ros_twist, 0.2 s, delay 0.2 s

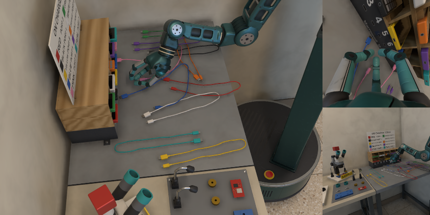R 482 381 70, 64 46 -61, 75 -53 39, 12, tips 0 -14 152, 12 7 153, -12 7 152. Base. Camera -121 1105 1058, 35 -51 -78, -86 -50 -6

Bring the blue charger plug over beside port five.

twist: {linear: {x: 0.000, y: 0.000, z: -0.004}, angular: {x: 0.00, y: 0.00, z: 0.00}}
gripper: {position: 0.012}
thumb: {thumb_x: 0.000, thumb_y: 0.000, thumb_z: 0.000}
index: {index_x: 0.000, index_y: 0.000, index_z: 0.000}
middle: {middle_x: 0.000, middle_y: 0.000, middle_z: 0.000}
cmd_vel: {linear: {x: 0.000, y: 0.000}, angular: {z: 0.00}}
